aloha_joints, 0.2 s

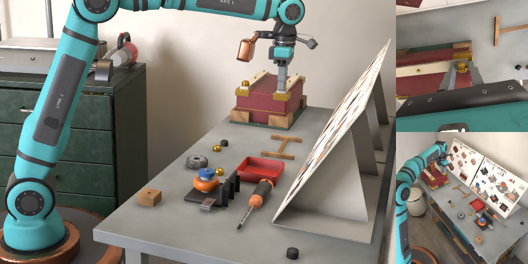R joints -58 16 82 0 81 -151, 465 649 935, 0 0 -100, 49 -87 0, 31. Camera 1404 -650 1329, -67 67 -33, 70 71 1
[-1.013, 0.286, 1.432, 0.003, 1.419, -2.636, 0.29]

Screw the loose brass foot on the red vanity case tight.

[-1.012, 0.287, 1.431, 0.004, 1.420, -2.638, 0.00]
